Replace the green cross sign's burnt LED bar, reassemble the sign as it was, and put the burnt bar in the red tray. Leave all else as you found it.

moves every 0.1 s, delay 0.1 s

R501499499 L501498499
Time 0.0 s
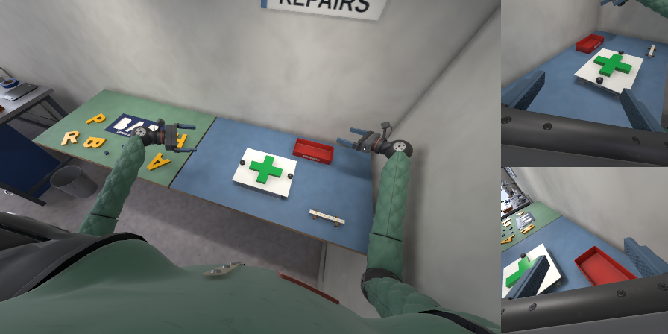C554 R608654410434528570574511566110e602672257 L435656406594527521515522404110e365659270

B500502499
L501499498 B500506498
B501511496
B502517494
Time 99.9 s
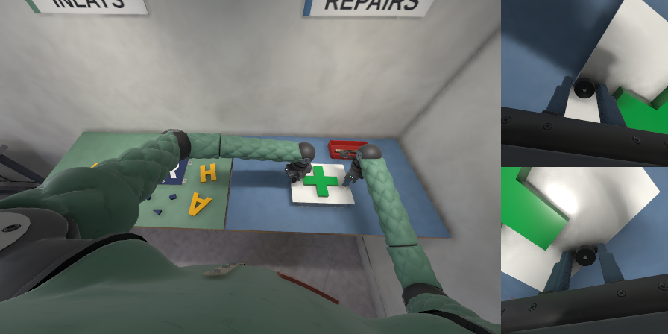C554 R617700372500600500545500589037e629661246 L552700374499600500589501545037e429625361

R499498499500442500500 L499499499500442500500
R499498499500441500500 L498499499500441500500
R499497499500442501500 L499498499501442500500
R499497500499441501500 L499499499501441500500
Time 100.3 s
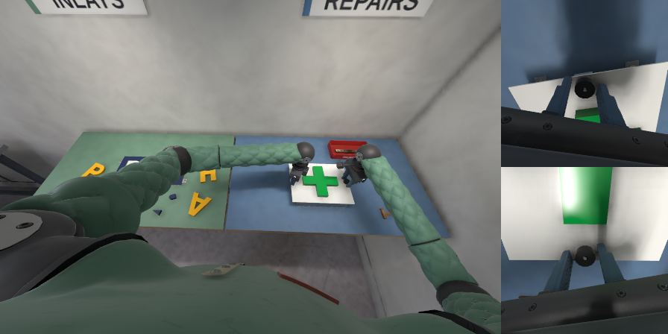C554 R617700372500600500459500591037e645649248 L552700374500600500522500598037e428637351

R499498499500441500500e526472514 L499499499500441500500
R500498499500440500500 L499499499500441500500
R500498499500442500500 L499499499501442500500e512525475
R499498500500442501500 L499499499501441500500
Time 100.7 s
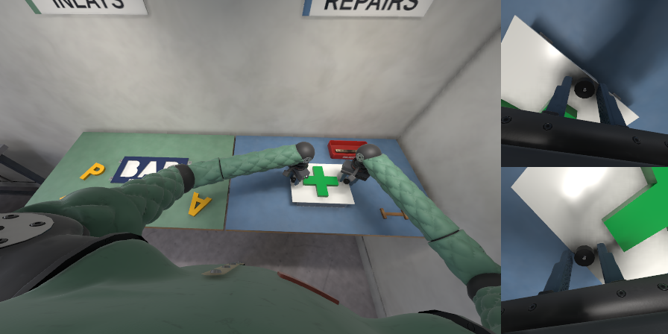C554 R617700372500600500403500526037e656637251 L552700374500600500438500579037e430649340

R499498500500440501500 L499498499500440500500
R498497499500440500500 L499498499500441500500
R499498499500442500500 L499499499501443500500
R499498499500443500500 L499499499501443500500e522521468
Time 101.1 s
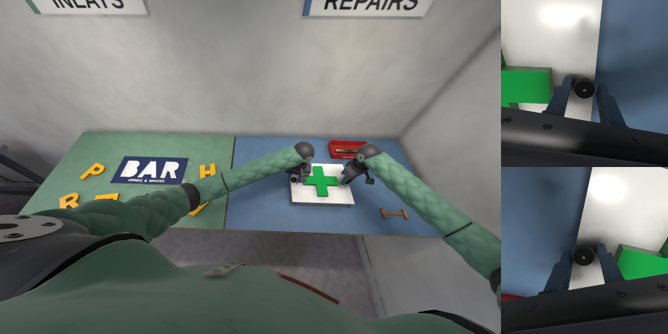C554 R617700372500600500420500440037e662627255 L552700374500600499400500501037e436661324

R499498499500444500500 L499499499501443500500
R498498500500444500500 L499498499501444500500
R499498500500443500500 L499499499500444500500e531517464
R499498499500443500500 L500498499501444500500
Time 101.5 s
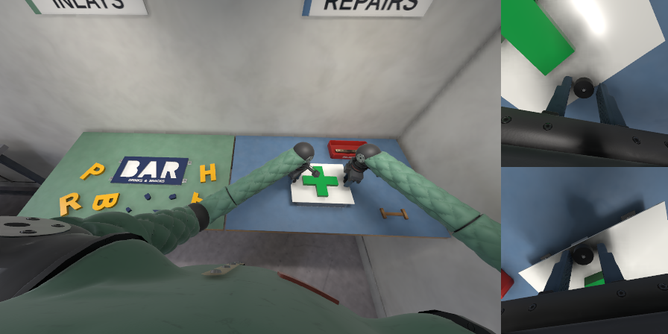C554 R617700372500600500492500400037e666620258 L552700374500600499434500425037e446670308

R499498499500444500500 L500498499501444500500e535512465
R499498499500444500500 L500498499501444500500
R499498500500445500500 L499498499501445500500e540506466
R499498500500447500500 L500499499501448500500e535502473
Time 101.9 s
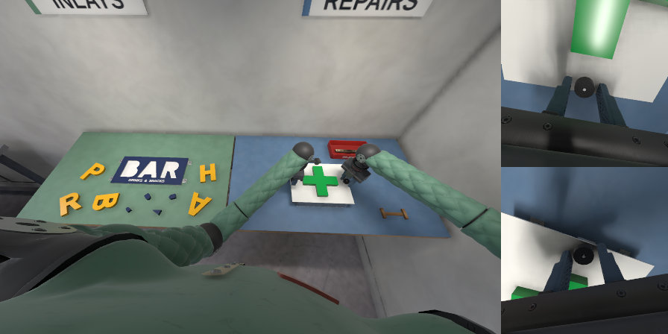C554 R617700372500600500570500428037e669613261 L551700374500600500513500401037e461675291

R499498499500456500480 L499499499500456501480e521499489
R498498500500474500500 L499498500500474500500
R498498500500492500500 L499498500501492500500
hold
